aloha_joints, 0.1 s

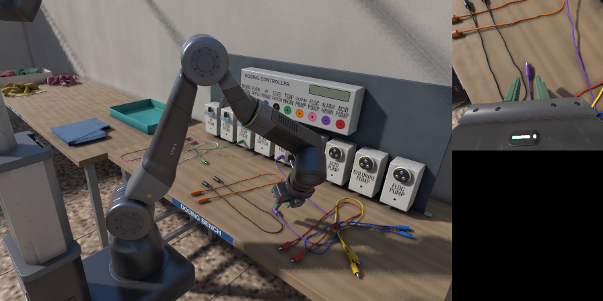R joints 37 34 88 33 68 -115, 449 -216 58, 24 46 -86, 89 -46 0, 30. Torso joints 395. Base. Camera -241 -637 615, 65 63 -43, 70 -71 1
[0.639, 0.586, 1.534, 0.582, 1.186, -2.001, 0.28, 0.395, 0.000, 0.000, 0.000]

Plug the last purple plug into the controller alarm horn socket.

[0.632, 0.589, 1.538, 0.585, 1.178, -2.000, 0.20, 0.395, 0.000, 0.000, 0.000]
